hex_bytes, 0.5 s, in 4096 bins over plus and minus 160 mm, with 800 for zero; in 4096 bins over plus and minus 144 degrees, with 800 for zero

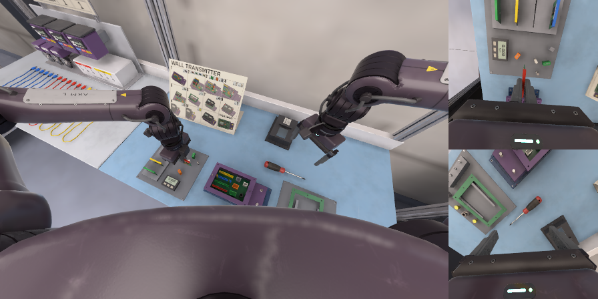R 288 460 263, 0 100 0, -50 0 87, 110. L -169 548 267, 0 100 0, 41 0 91, 5. Base. Head 0 60. Camera 694, 0 87 49, 100 0 0

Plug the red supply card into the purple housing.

7FC7FD80180080080000027F75574B800800800FFF800800800800800
